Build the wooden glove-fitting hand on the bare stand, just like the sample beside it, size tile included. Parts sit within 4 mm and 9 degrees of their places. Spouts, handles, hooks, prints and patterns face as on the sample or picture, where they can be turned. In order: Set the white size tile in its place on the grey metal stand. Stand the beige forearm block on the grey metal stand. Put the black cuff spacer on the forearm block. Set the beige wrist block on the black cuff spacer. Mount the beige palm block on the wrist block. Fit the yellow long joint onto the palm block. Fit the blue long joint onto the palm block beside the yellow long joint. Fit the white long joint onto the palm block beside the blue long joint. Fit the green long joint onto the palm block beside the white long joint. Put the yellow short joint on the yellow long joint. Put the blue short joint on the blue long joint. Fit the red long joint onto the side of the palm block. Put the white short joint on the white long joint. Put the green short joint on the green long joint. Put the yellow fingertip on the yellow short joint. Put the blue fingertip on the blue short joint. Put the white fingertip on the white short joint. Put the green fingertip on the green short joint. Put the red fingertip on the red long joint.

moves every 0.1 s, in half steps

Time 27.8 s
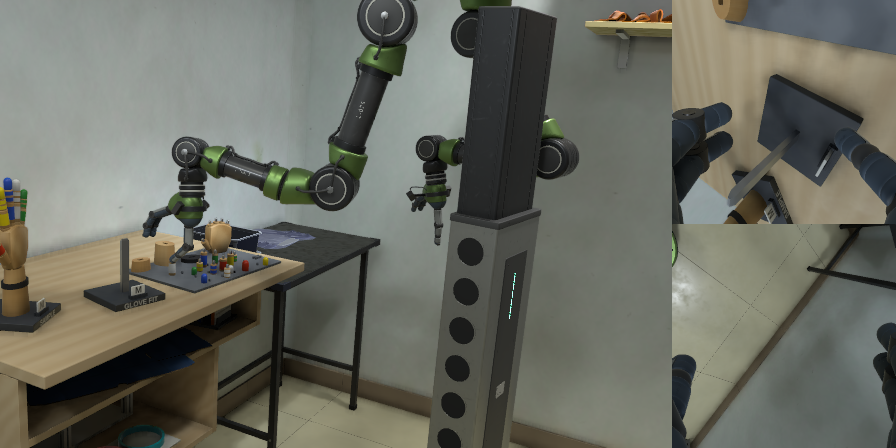C513 R576608735496587549466452581126t500425646i512574647m488574647e642547671 L404610641446583516573555460074t500546645i512455647m488455647e505566623

L491486545529456503500
L492488547530456498500
L492490547528456495500
L492490547528458490500
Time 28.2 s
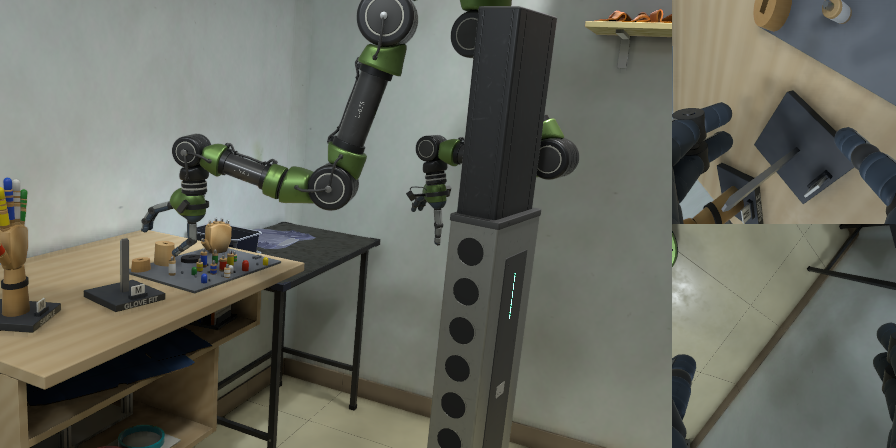C513 R576608735496587549466452581126t500425646i512574647m488574647e642547671 L402609647443580516579559483074t500546645i512455647m488455647e504565623

L492492547527458486500
L490492548525458481500
L490492548523458477500
L489492550521460474500
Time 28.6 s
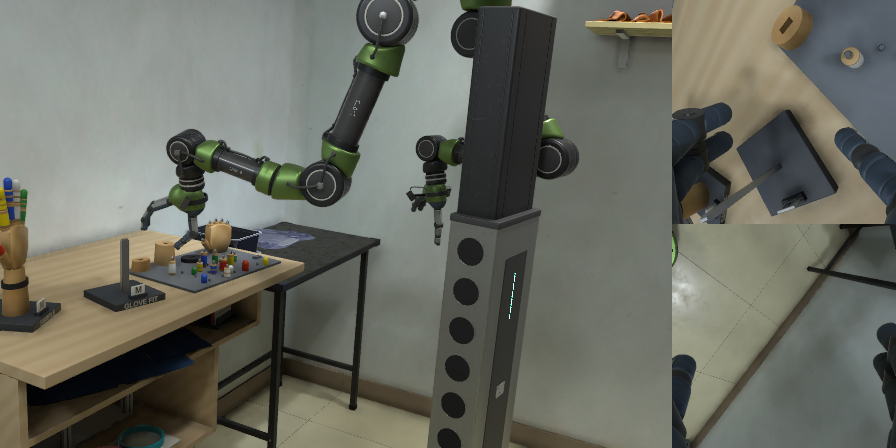C513 R576608735496587549466452581126t500425646i512574647m488574647e642547671 L401608654445582514584554510074t500546645i512455647m488455647e499564625

L489494550518462471500
L489494552516464467500
L488494553513464464500
L487494556510464463500
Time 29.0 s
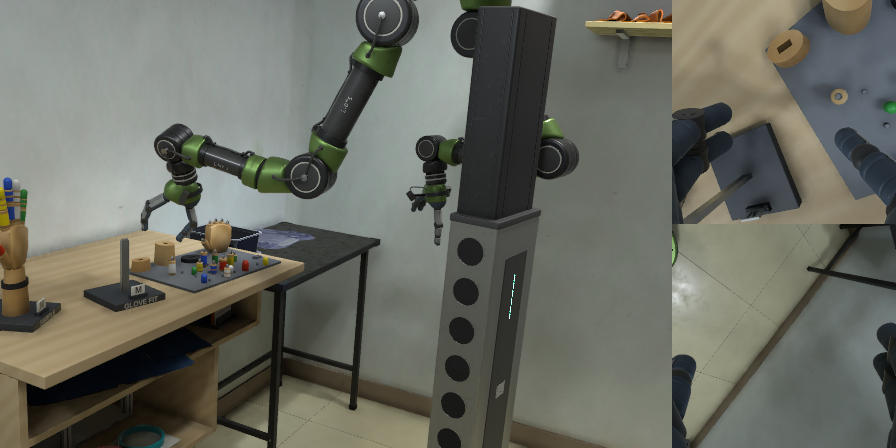C513 R576608735496587549466452581126t500425646i512574647m488574647e642547671 L399607662456589512587538532074t500546645i512455647m488455647e490560628

L486496558508464462500
L487496562507462465500
L486498565506460469500
L486498565510456476500
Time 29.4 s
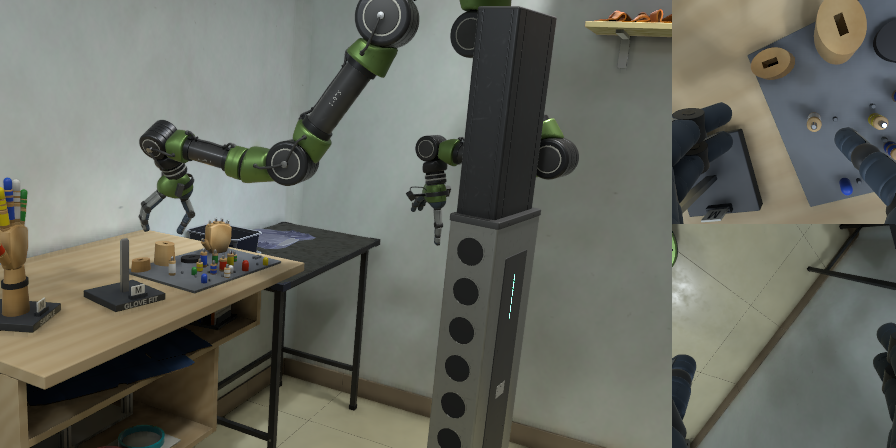C513 R576608735496587549466452581126t500425646i512574647m488574647e642547671 L396607672474596508583518553074t500546645i512455647m488455647e479554633

L488500564510454483500
L490502563511450489500
L490504563512450493500
L489508561511448495500
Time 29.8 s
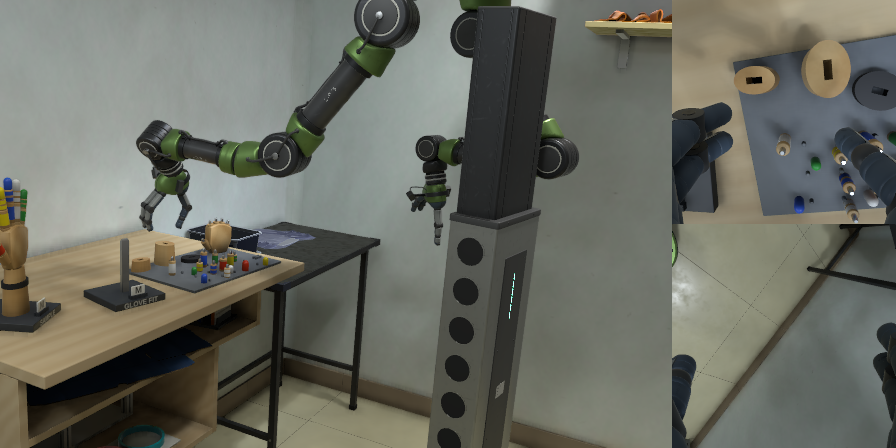C513 R576608735496587549466452581126t500425646i512574647m488574647e642547671 L394608682480598507568509573074t500546645i512455647m488455647e475551636

L487512562511450495500
L489520561511450495500
L488528559511456495500
L492540549507466497500
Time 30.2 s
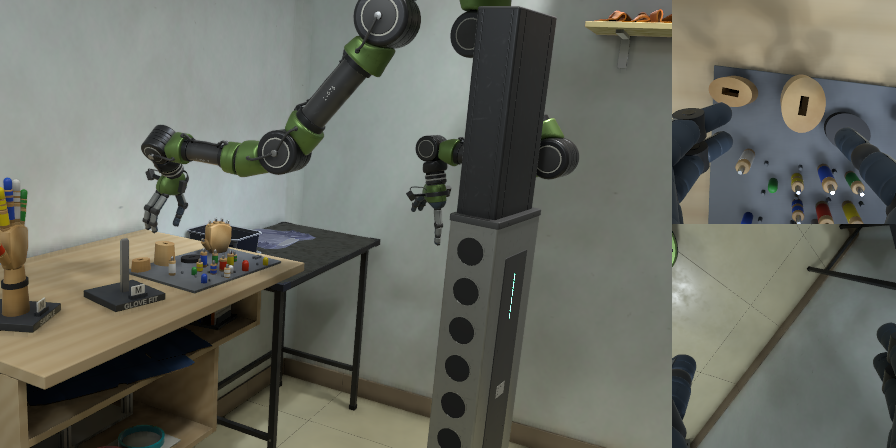C513 R576608735496587549466452581126t500425646i512574647m488574647e642547671 L392610691481598507547503588074t500546645i512455647m488455647e475550639

L494544533506478500500
L499534518
L501520508
hold
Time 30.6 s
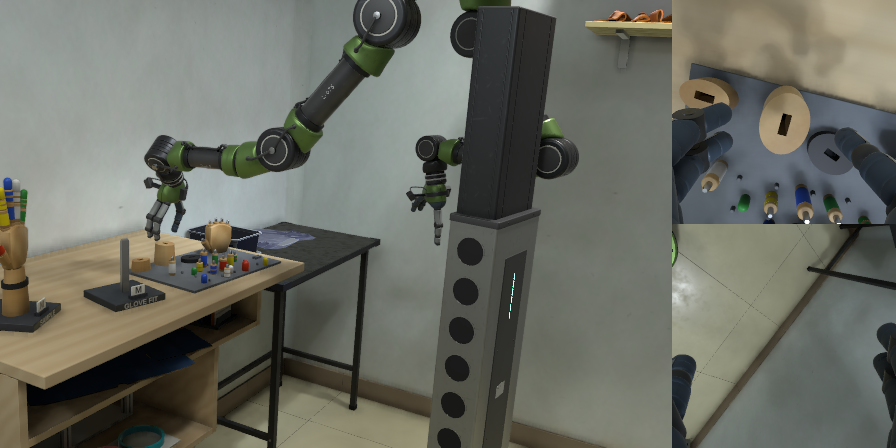C513 R576608735496587549466452581126t500425646i512574647m488574647e642547671 L392616696481598508538500592074t500546645i512455647m488455647e474549641

hold
L502500499500500500500
hold
hold
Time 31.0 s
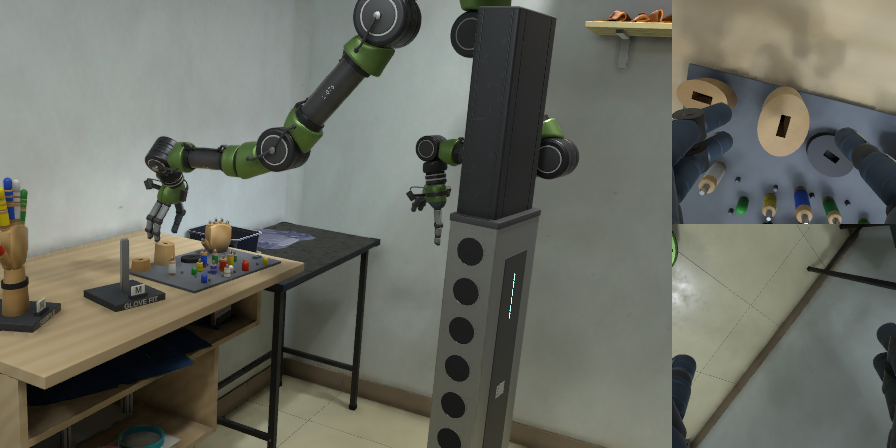C513 R576608735496587549466452581126t500425646i512574647m488574647e642547671 L391617696481598508538500592074t500546645i512455647m488455647e474549641

L504508498t500496500i500504500m500504500
L506518500t500495500i500505500m500505500
L506530500t500495500
L504536500t500495500i500505500m500505500
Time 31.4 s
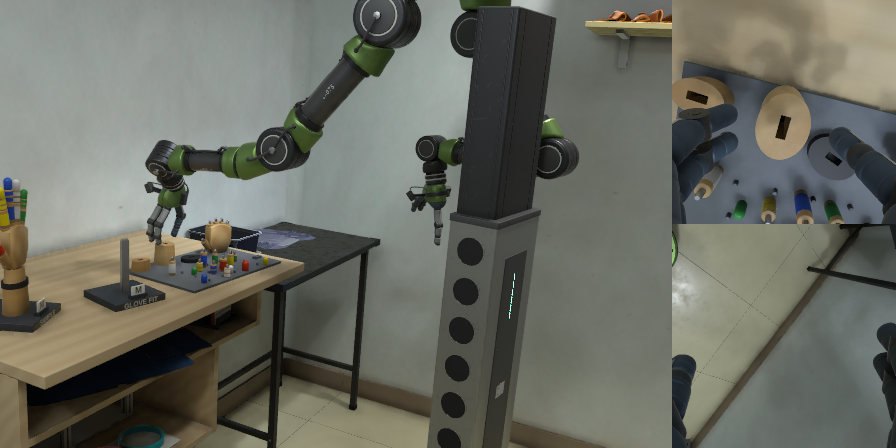C513 R576608735496587549466452581126t500425646i512574647m488574647e642547671 L392620696481598508538500592065t500541645i512459647m488459647e474549641

L502536499t500495500i500505500m500505500
L502532499t500495500i500505500m500505500
L502524499t500495500i500505500m500505500
L502516499t500495500i500505500m500505500
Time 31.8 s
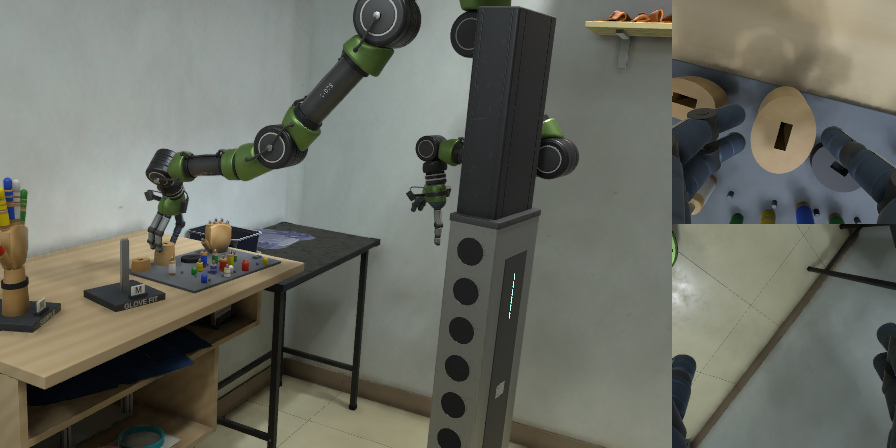C513 R576608735496587549466452581126t500425646i512574647m488574647e642547671 L392625696481598508538500592053t500535645i512465647m488465647e472547642

Lt500495500i500505500m500505500
Lt500495500i500505500m500506500
Lt500495500i500505500m500506500
Lt500495500i500506500m500506500
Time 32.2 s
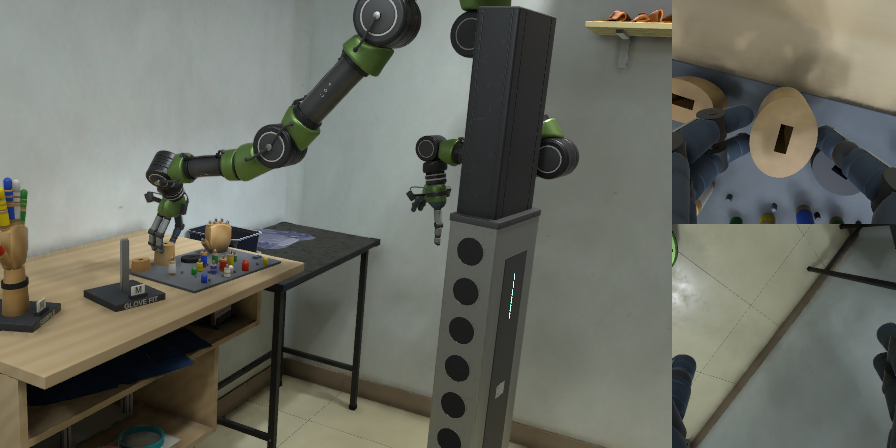C513 R576608735496587549466452581126t500425646i512574647m488574647e642547671 L392626696481598508538500592043t500530646i512471647m488470647e472547642

Lt500500499i500506500m500501500
L504496498t500501500i500506500
L504482498t500495499i500503499m500505499
L503464497500498500500t500486497i500506498m500510498
